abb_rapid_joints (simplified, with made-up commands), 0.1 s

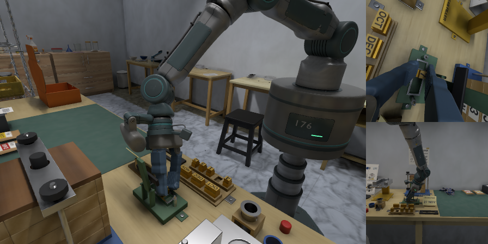R joints 37 67 71 48 43 30, 669 -324 808, 41 32 -85, 90 -29 33, 20. Torso joints 229. Base. Camera 984 -114 1157, -81 -42 -40, -47 88 3
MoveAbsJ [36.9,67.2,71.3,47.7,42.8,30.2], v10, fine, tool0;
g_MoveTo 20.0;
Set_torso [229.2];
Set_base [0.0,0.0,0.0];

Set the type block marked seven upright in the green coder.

MoveAbsJ [36.9,67.1,71.5,48.1,42.4,29.6], v20, fine, tool0;
g_MoveTo 35.0;
Set_base [0.1,0.0,0.0];
